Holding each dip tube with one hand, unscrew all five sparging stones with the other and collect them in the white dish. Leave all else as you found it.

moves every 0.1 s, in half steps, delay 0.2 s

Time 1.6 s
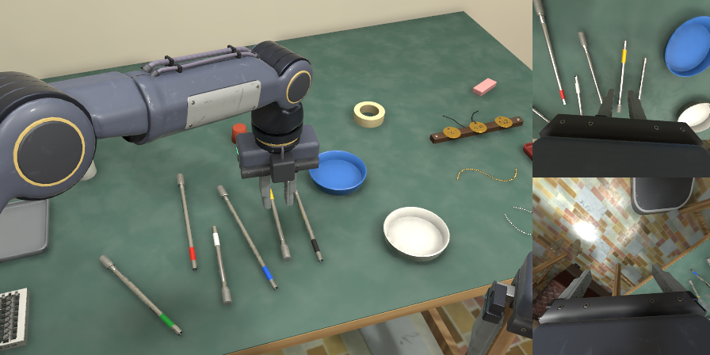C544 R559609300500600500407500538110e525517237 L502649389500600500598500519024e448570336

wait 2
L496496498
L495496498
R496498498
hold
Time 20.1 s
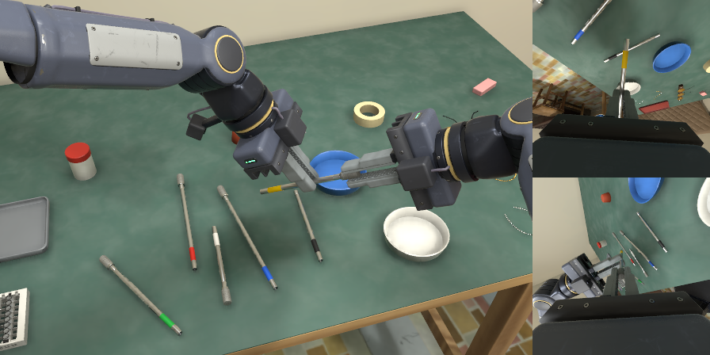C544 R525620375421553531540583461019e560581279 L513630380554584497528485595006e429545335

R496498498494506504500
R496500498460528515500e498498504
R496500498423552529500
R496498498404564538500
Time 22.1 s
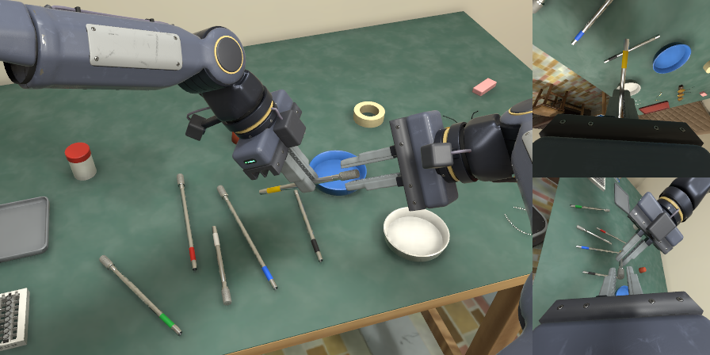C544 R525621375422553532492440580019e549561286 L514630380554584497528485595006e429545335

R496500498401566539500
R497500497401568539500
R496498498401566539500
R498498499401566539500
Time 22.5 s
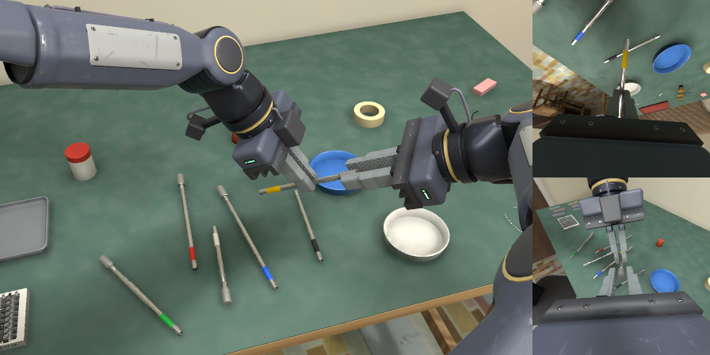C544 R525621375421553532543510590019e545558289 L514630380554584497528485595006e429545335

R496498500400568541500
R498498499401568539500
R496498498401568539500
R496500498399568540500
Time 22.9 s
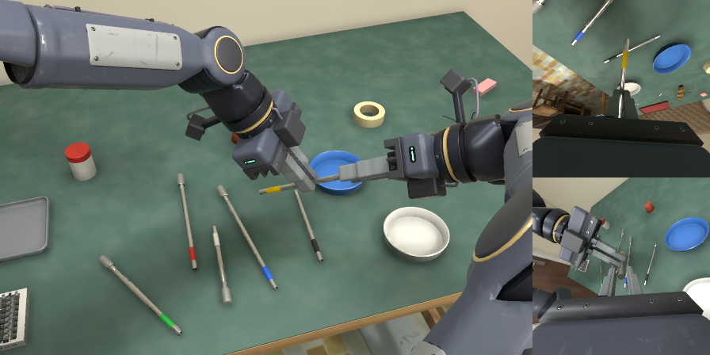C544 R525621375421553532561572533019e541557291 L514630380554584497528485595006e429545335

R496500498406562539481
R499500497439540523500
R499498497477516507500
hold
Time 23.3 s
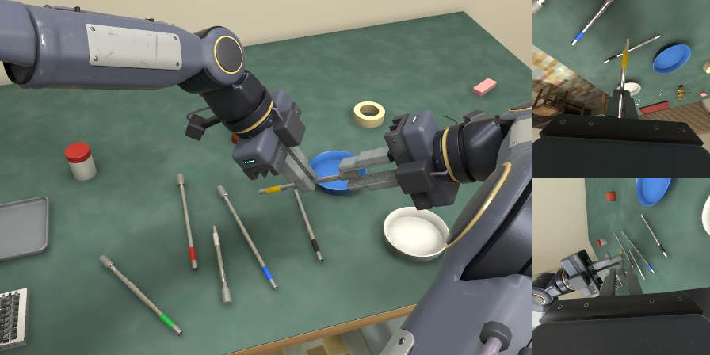C544 R525621375421553532540583461012e538556293 L514630380554584497528485595006e429545335

hold
hold
R498498499540474485500
R498498499579446470500
R498498499599432461500
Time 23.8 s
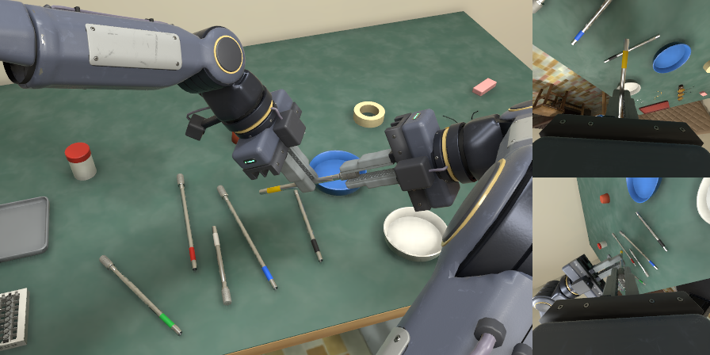C544 R525621375422553532540583461011e538555293 L514630380554584497528485595006e429545335

R499496497601434460500
R499496497601434462500
R499496497599434461500
R498498499599434461500e523518488
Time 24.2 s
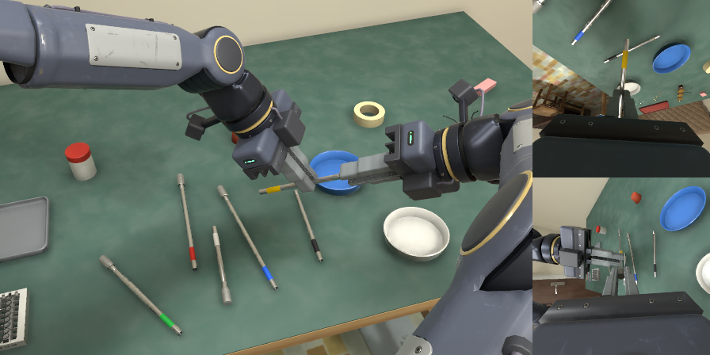C544 R525621375422553532562566542011e542557291 L514630380554584497528485595006e429545335

R498496499601432460500
R499496497601432462500
R499496497601432462500
R499498497601432460500
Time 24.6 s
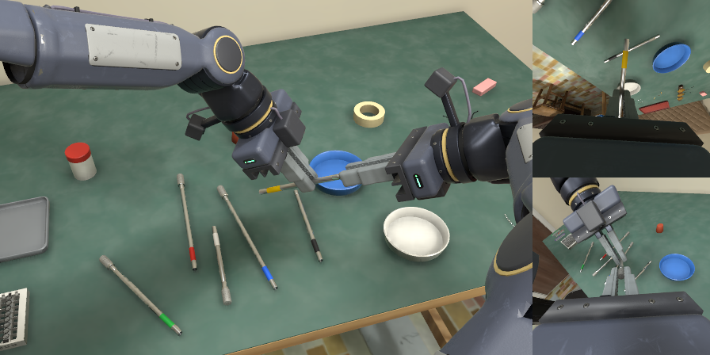C544 R525621375422554532538501592011e546559288 L514630380554584497528485595006e429545335

R499496497599434461500
R499496497599432461500
R498496499599434461500
R498496499601434462500
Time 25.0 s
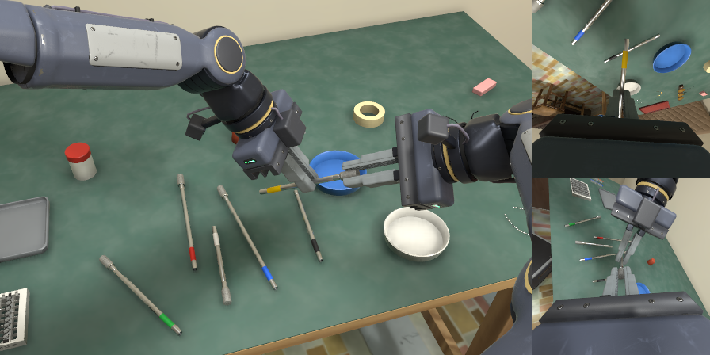C544 R525621375422553532485434574011e549562286 L514630380554584497528485595006e429545335

R499496497601432460500
R501496498600432459500
R501496498601432460500
R499496497601432462500
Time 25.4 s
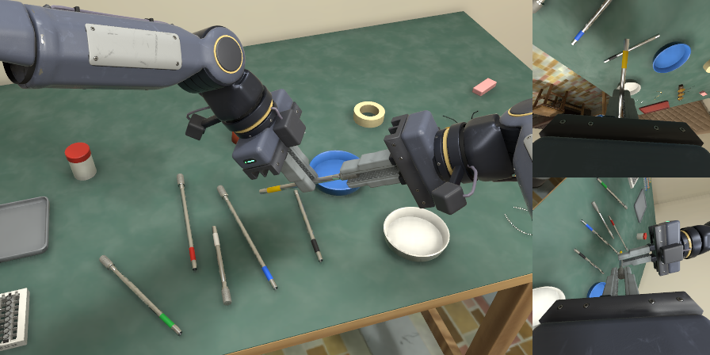C544 R525621375422554532443418499011e553566283 L514630380554584497528485595006e429545335

R499496497601432462500
R499496497601434462500
R501496498601434462500
R501496498601432460500
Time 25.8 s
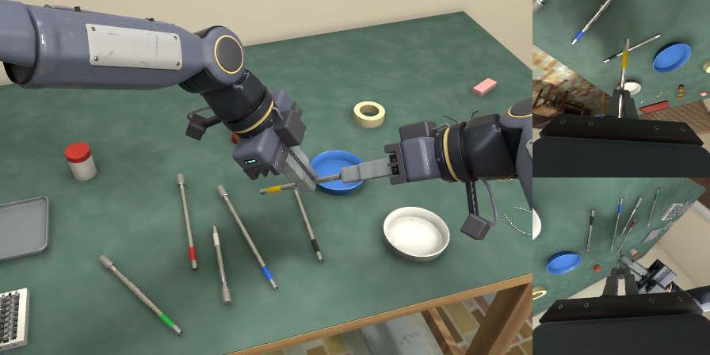C544 R525621375422553531448471420011e556570282 L514630380554584497528485595006e429545335

R501496498600434459500
R499496497601432460500e514536493
R499496497599434461500
R501498498598434463500
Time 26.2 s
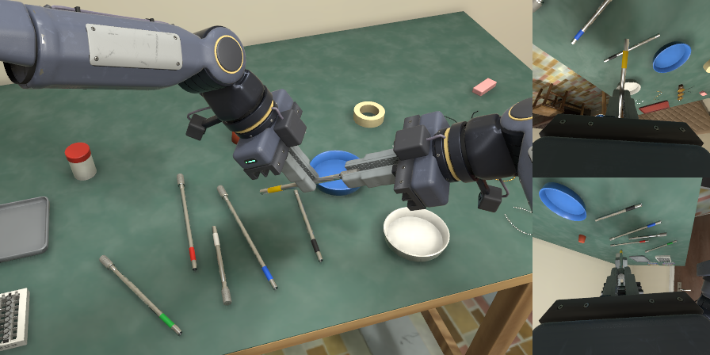C544 R525620375422554532488537408011e559576280 L514630380555584497528485595006e429545335

R501496498593438465500
R501496498564458476500
hold
hold
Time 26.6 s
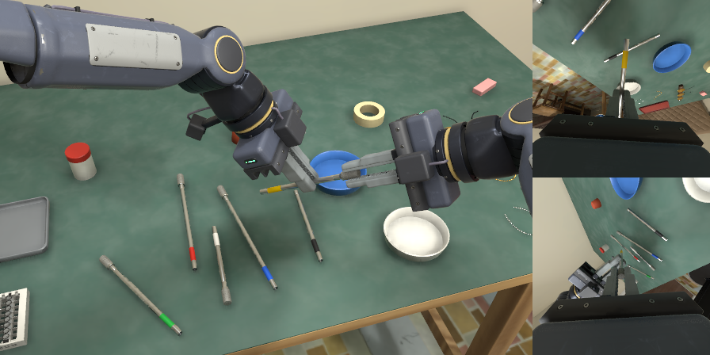C544 R525621375421553531538581456011e560581279 L514630380554584497528485595006e429545335

hold
R499496497500502500510
R499496497500502500508
hold
R498498499499500502500
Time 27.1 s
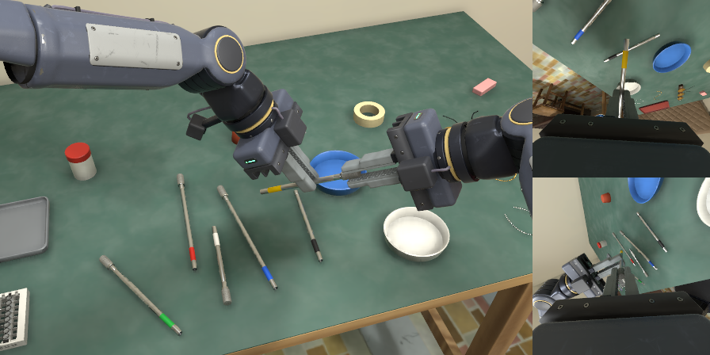C544 R525620375422553532541583461013e561581278 L514630380554584497528485595006e429545335

R496500498478514510500
R496500498441540524500
R496498498412560535500
R496498498401566539500
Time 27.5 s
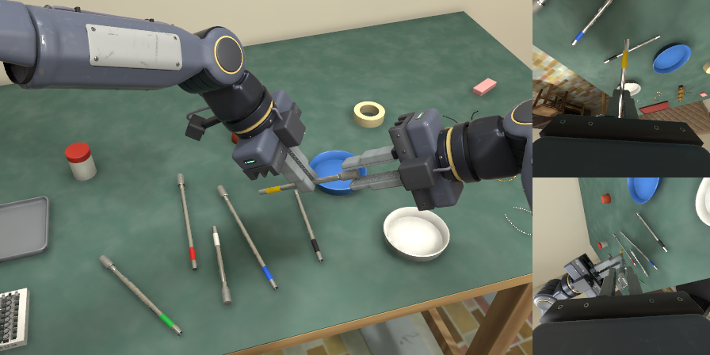C544 R525620375421553532533580450019e560580279 L514630380554584497528485595006e429545335

R496498498401566539500
R496498498400568541500
R496498498401566539500
R496498498401566539500
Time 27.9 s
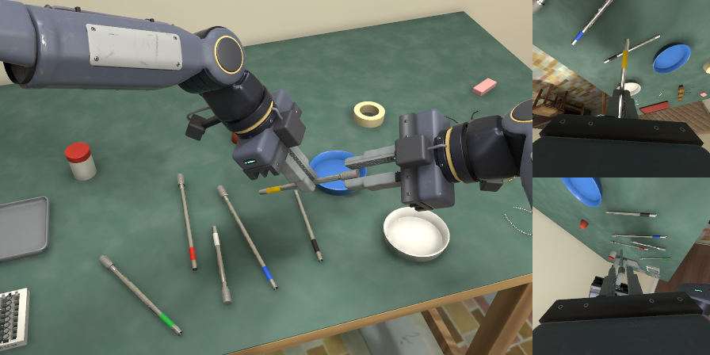C544 R525620375421553532481528406019e558574280 L514630380554584497528485595006e429545335

R498498499401566539500
R496498498400568541500
R496498498401566539500
R496498498400566541500
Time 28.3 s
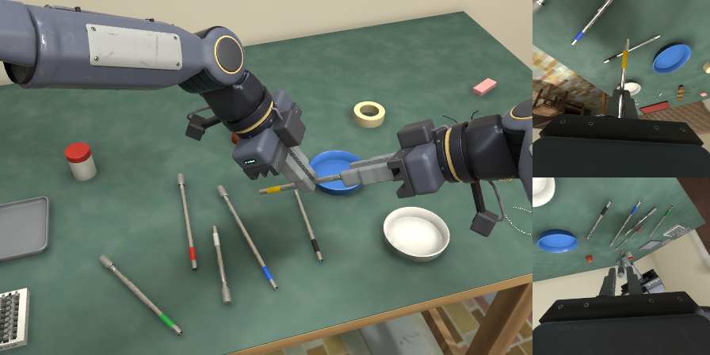C544 R525620375421553532442456431019e555568282 L514630380554584497528485595006e429545335

R496500498399568540500
R498500499401566539500
R498496499401566539500
R498498499400568541500
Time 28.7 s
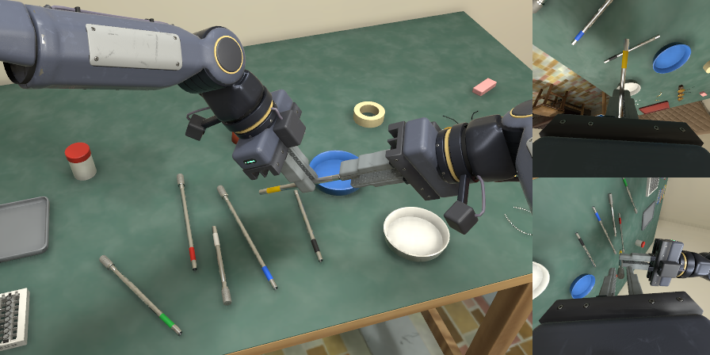C544 R525621375422553532447416509019e551564284 L514630380554584497528485595006e429545335

R496498498401568539500
R496500498400568541500
R496498498400568541500
R496498498401566539500
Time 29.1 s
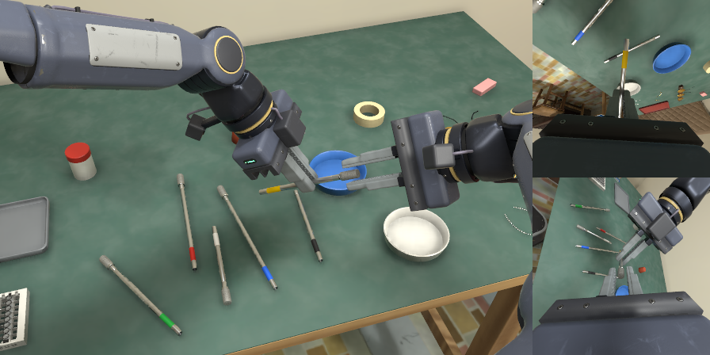C544 R525620375422553532492440580019e548560287 L514630380554584497528485595006e429545335

R496498498401566539500e486496511
R496500498400568541500
R498500499400568541500
R498498499399568540500
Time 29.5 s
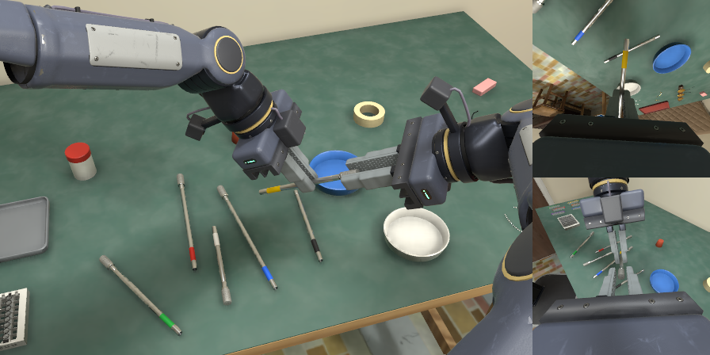C544 R525621375421553532543509590019e545559288 L513630380554584497528485595006e429546335

R496498498399568540500
R496498498401566539500
R496498498401566539500
R498498499400568541500
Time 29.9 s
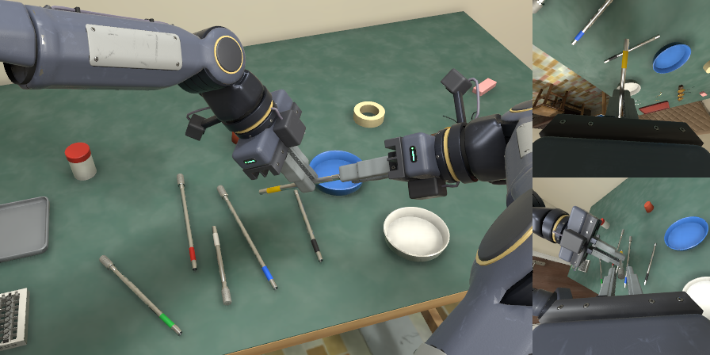C544 R525621375421553532562572532019e541557291 L514630380554584497528485595006e429546335

R498498499422554531481
R496500498458528516500
R496498498
hold
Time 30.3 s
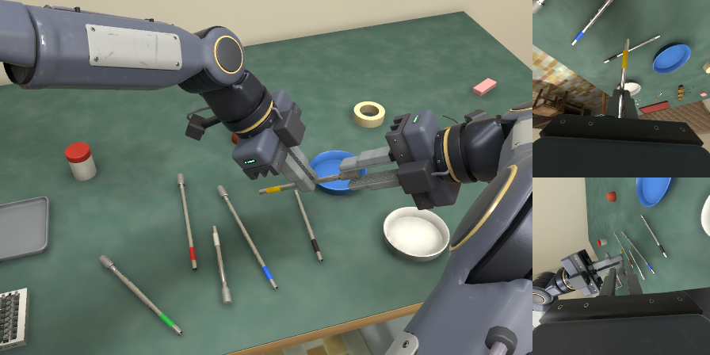C544 R525621375421553532540583461019e538556293 L514630380554584497528485595006e429546335

hold
hold
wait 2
R499498497540474485500
R499498497580448468500
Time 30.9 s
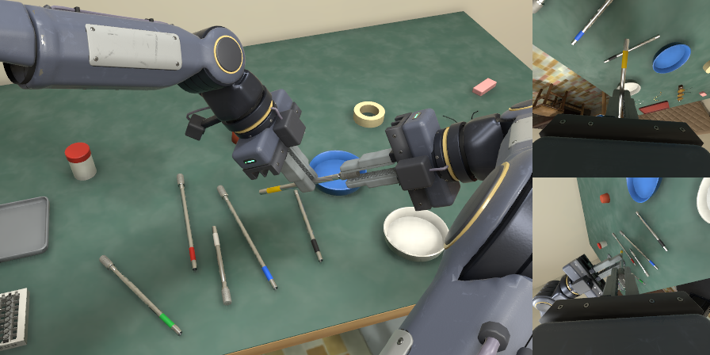C544 R525621375421553531539582459011e538556293 L514630380554584497528485595006e429545335

R499498497601434460500
R498498499599434461500
R498498499601432460500
R498496499601432460500
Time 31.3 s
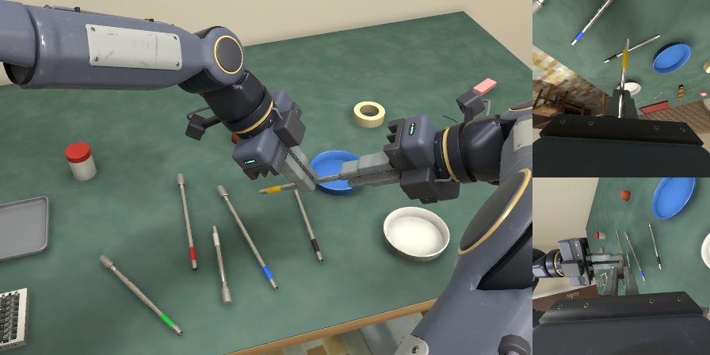C544 R525621375422553532562572531011e541557291 L514630380554584497528485595006e429545335

R499496497599434461500
R499496497599432461500
R499498497599432461500
R498498499601434462500
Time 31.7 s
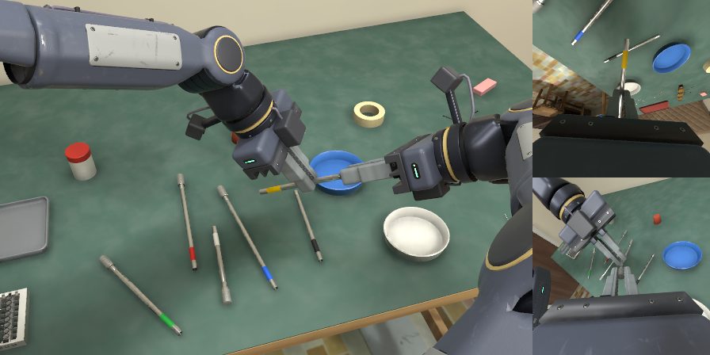C544 R525621375422554532543510590011e545558289 L514630380554584497528485595006e429545335

R498496499601432462500
R499496497601432462500
R499496497601432460500
R499496497601432460500
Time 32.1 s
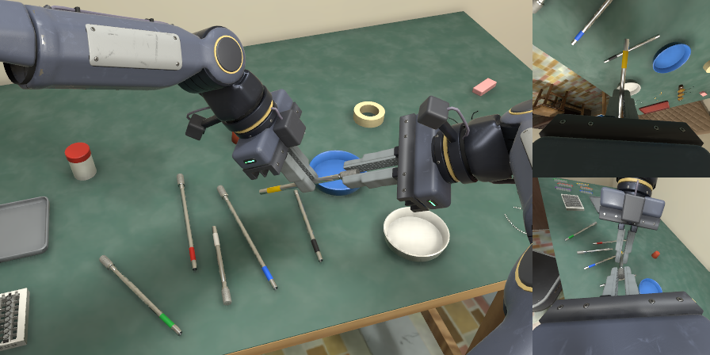C544 R525621375421553531499448585011e548561286 L514630380554584497528485595006e429545335

R499496497600432459500
R499496497599434461500
R499496497601434462500
R501496498601434462500
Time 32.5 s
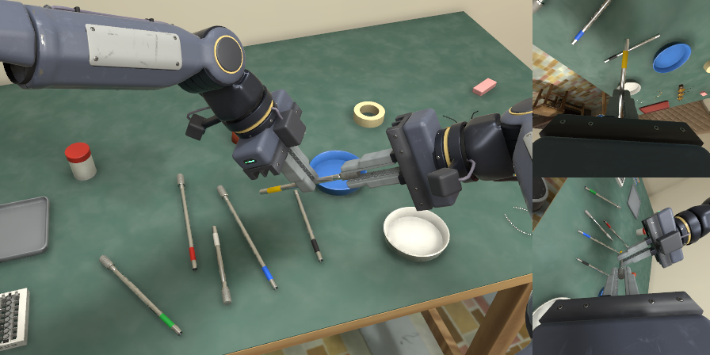C544 R525621375422554531450416520011e552564284 L514630380554584497528485595006e429545335

R501496498601432462500
R501496498599434461500
R499496497599434461500e518530490
R499496497601432460500
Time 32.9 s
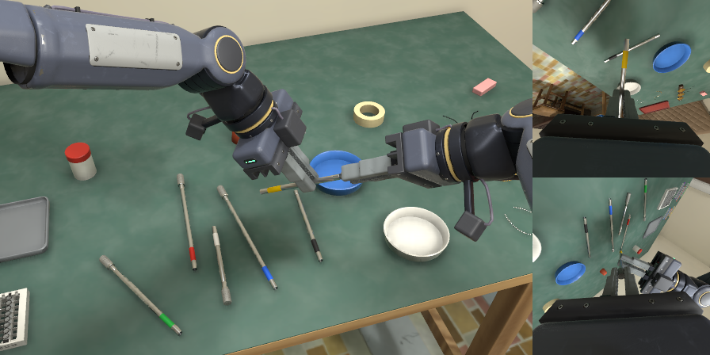C544 R525621375421553531440447440011e555569282 L514630380554584497528485595006e429545335

R501496498601432462500
R501496498601434462500
R501496498599434461500
R499496497599434461500
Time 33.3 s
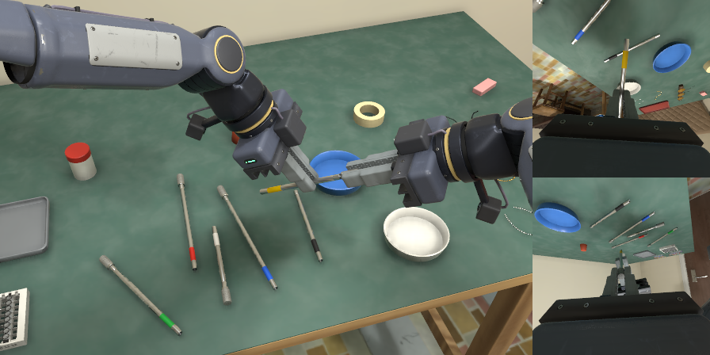C544 R525620375421553531475519405011e558575280 L514630380554584497528485595006e429545335

R499496497601434460500
R501496498595438464500
R501496498561460477500
hold
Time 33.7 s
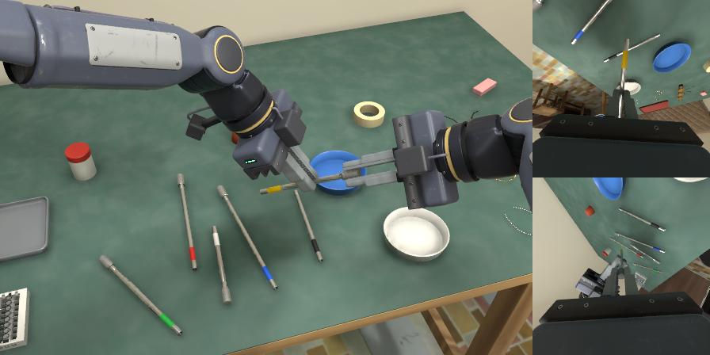C544 R525620375422553532528576442011e560580279 L514630380554584497528485595006e429545335

hold
hold
R501496498500500500510
R501496498500500500508
hold
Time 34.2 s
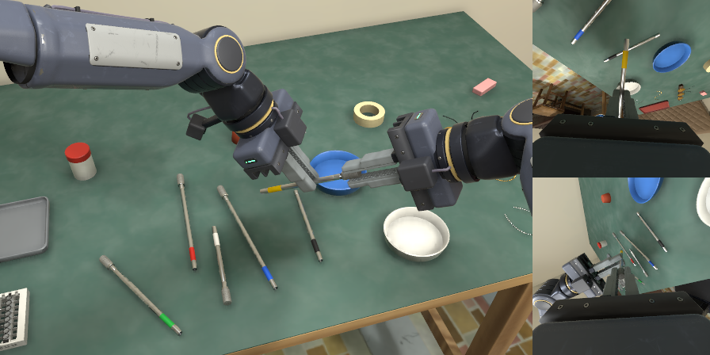C544 R525620375421553532540583461011e560581279 L514630380554584497528485595006e429545335

hold
hold
hold
R495500498478516510500
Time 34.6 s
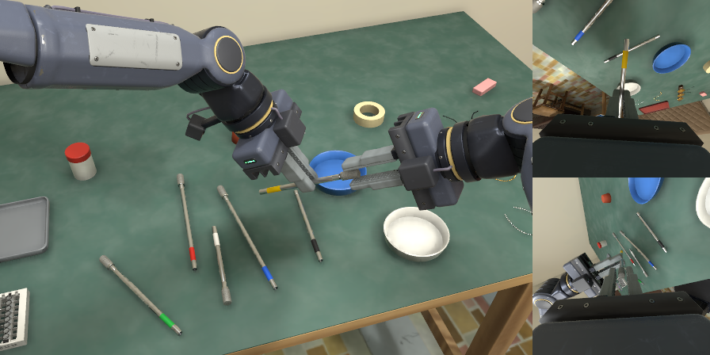C544 R526620375421553532541583461019e560581279 L513630380554584497528485595006e429545335

R495500498441540524500
R496498498412560535500
R497496501401566539500
R496498500401566539500
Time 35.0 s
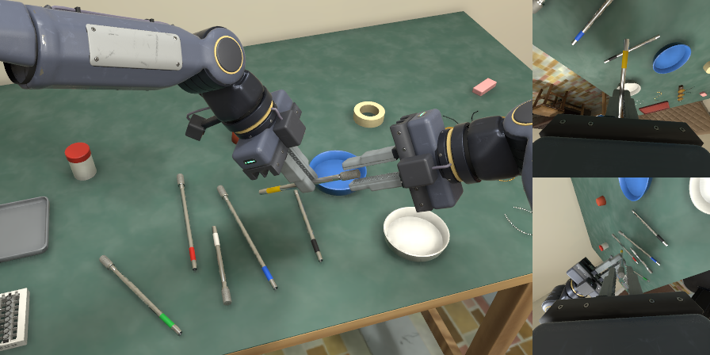C544 R525620375421553532522572434019e560578279 L514630380554584497528485595006e429545335

R496500498400568541500
R496498498401568539500
R497498497401566539500
R496498498401566539500
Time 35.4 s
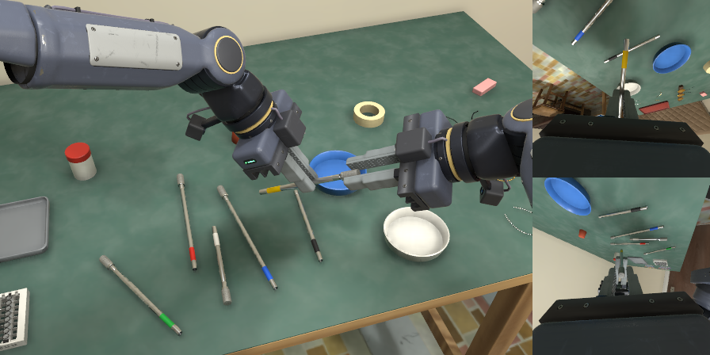C544 R525620375421553532468510406019e557572280 L514630380554584497528485595006e429545335

R496500498400566541500e488490512
R498498499401566539500
R498498499400568541500
R496496498400568541500
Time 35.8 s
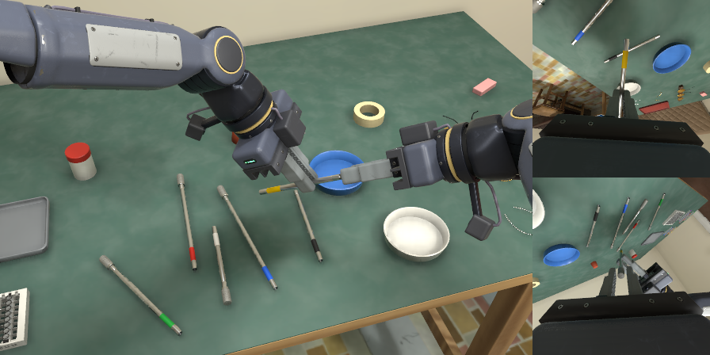C544 R525620375421553532439441448019e554568282 L514630380554584497528485595006e429546335

R496498498400568541500
R496498498401566539500
R496500498400566541500
R496500498400568541500
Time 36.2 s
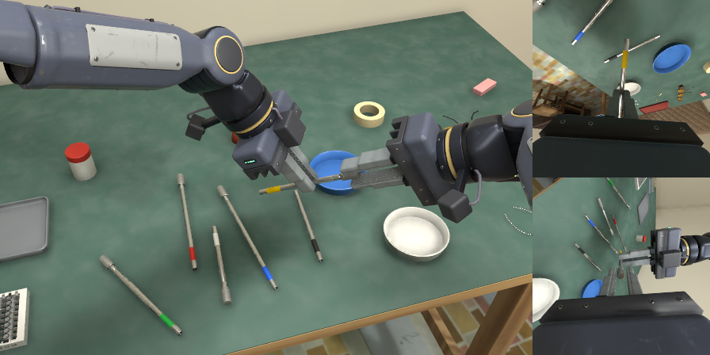C544 R525620375422553532460417539019e551563284 L514630380554584497528485595006e429545335

R498498499401566539500
R498498499401566539500
R498498499400568541500
R496498498400568541500
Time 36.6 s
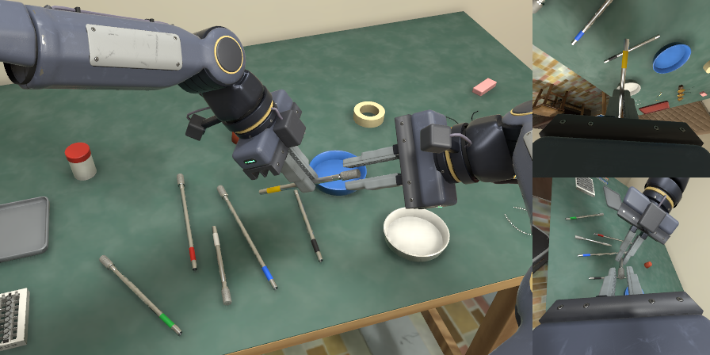C544 R525620375421553532505454589019e547560287 L514630380554584497528485595006e429545335

R496498498400568541500
R496500498401566539500
R496500498401566539500
R496498498400566541500
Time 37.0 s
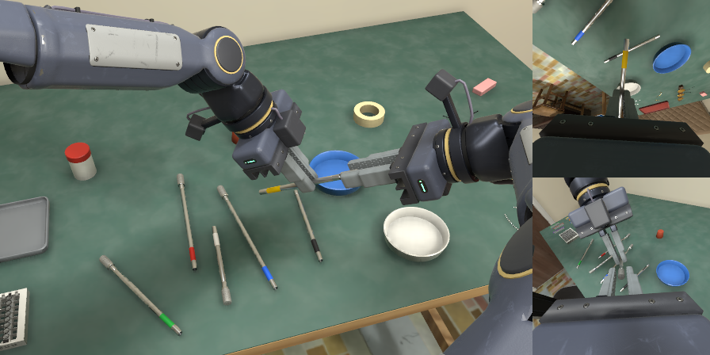C544 R525620375421553532552528581019e544558289 L514630380554584497528485595006e429546335

R498498499400568541500
R498498499401566539500
R496498498399568538500
R496498498421554530481
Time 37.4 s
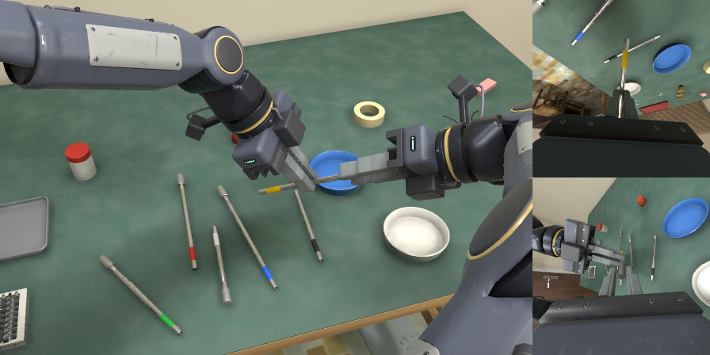C544 R525621375421553532559580512019e540556292 L514630380554584497528485595006e429546335

R496498498458528516500
R499500497489508506500
hold
R498498499
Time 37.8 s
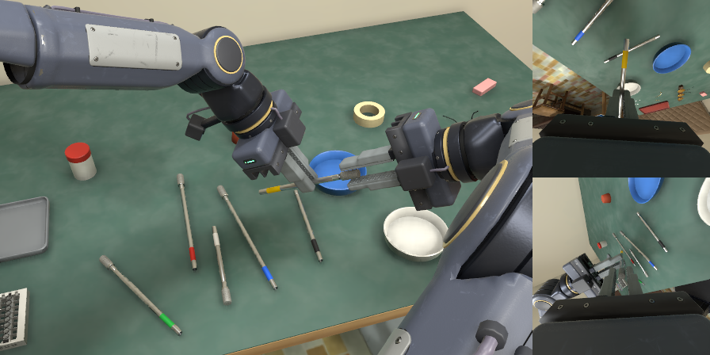C544 R525621375421553532539582459012e538555293 L513630380554584497528485595006e429545335

hold
hold
hold
R498498499540474485500
R499496497578448467500
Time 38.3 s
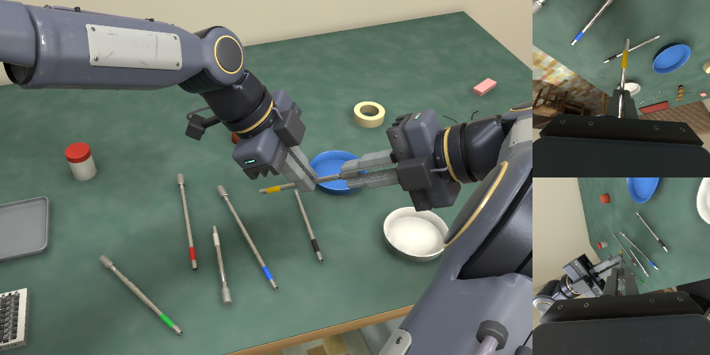C544 R525621375421553532539583459011e538556293 L514630380554584497528485595006e429545335

R499496497599434461500
R498496499601432460500
R498498499601432460500
R498498499601434462500
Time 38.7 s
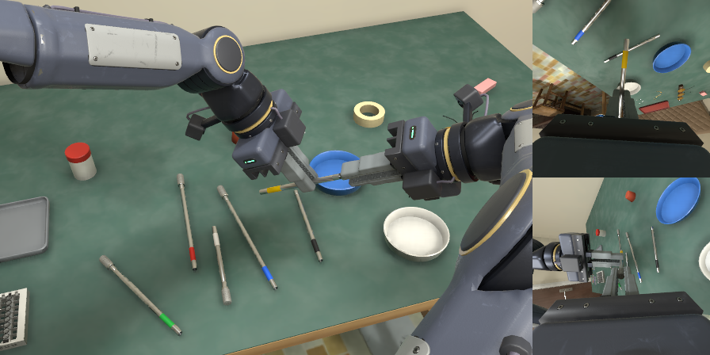C544 R525621375421553531562572531011e541557291 L513630380554584497528485595006e429545335

R499496497599434461500
R499496497601432460500
R499496497599434461500
R498498499598434463500
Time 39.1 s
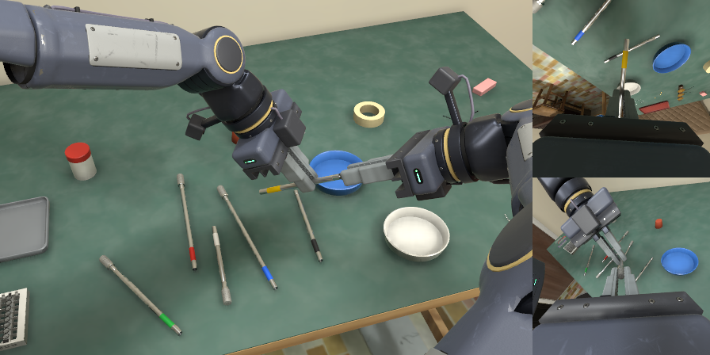C544 R525620375422554532543509590011e545558289 L514630380554584497528485595006e429545335

R498496499599434461500
R498496499601432460500
R499496497599432461500
R499496497601432462500
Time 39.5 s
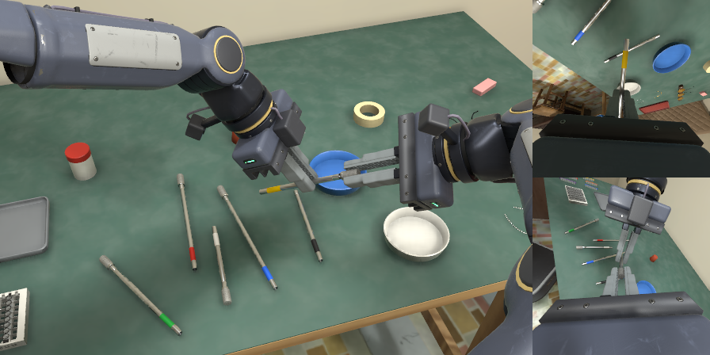C544 R525620375422554532492441580011e548561286 L514630380554584497528485595006e429545335

R499496497601432462500e524528487
R499496497601434460500
R499496497601434462500
R499496497599434461500
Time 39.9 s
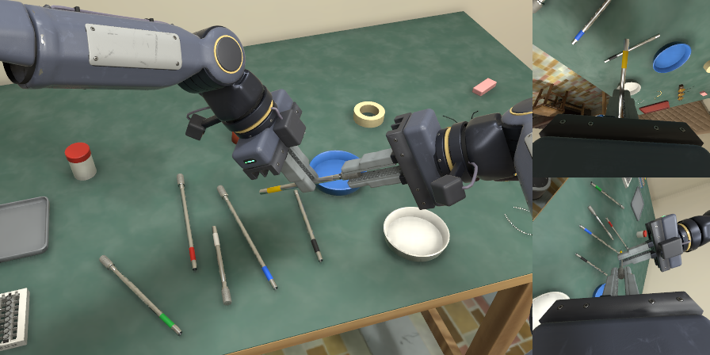C544 R525620375422553532446416509011e552565284 L514630380554584497528485595006e429545335

R501496498599434461500
R499496497601432460500
R499498497601432460500
R501496498601432462500
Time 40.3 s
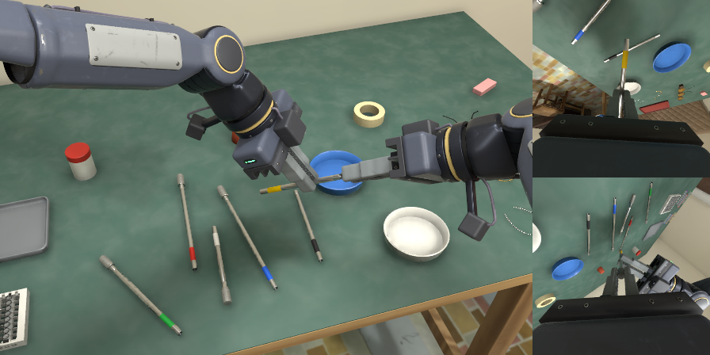C544 R525620375422553532442455432011e555569282 L514630380554584497528485595006e429545335

R501496498599434461500
R501496498601432460500
R499496497601432460500
R499496497599434461500
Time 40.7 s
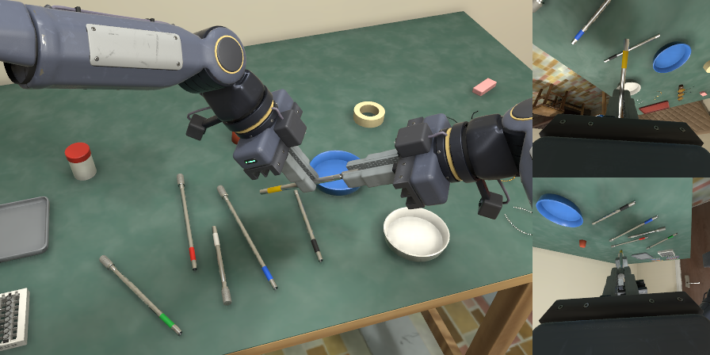C544 R525620375422553531481528406011e558574280 L514630380554584497528485595006e429545335

R501496498601434462500
R501496498595436464500
R501496498561460477500
hold
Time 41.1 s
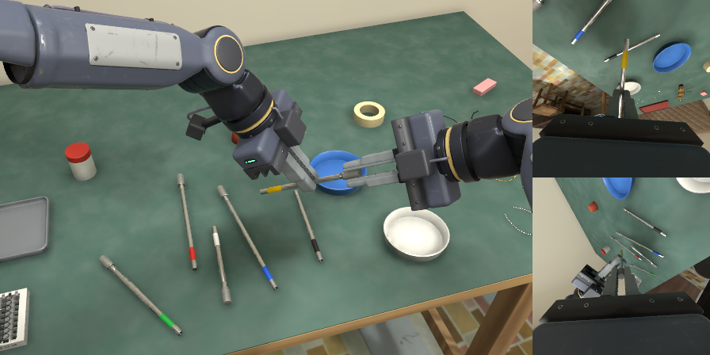C544 R525620375421553531534580450011e560580279 L514630380554584497528485595006e429545335

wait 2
R501496498500502500510
R501496498500502500508
hold
R498498499499500502500
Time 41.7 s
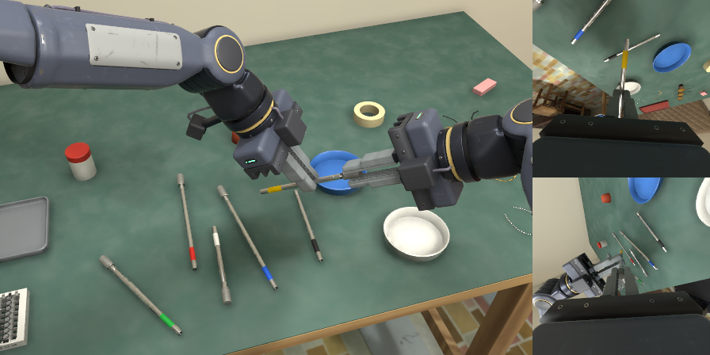C544 R525620375422553532541583461014e560580278 L514630380554584497528485595006e429545335

R496500498478514510500
R495500498441540524500
R496498498412560535500
R496498500401566539500
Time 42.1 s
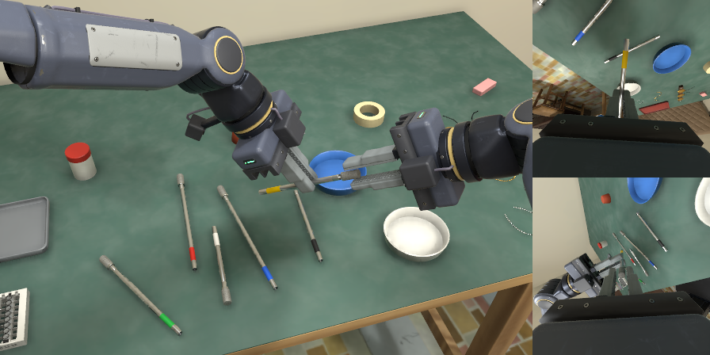C544 R526620375421553532533580450019e560579279 L513630380554584497528485595006e429545335

R496498500401566539500
R496498498401566539500
R496498498400568541500
R498498499401568539500
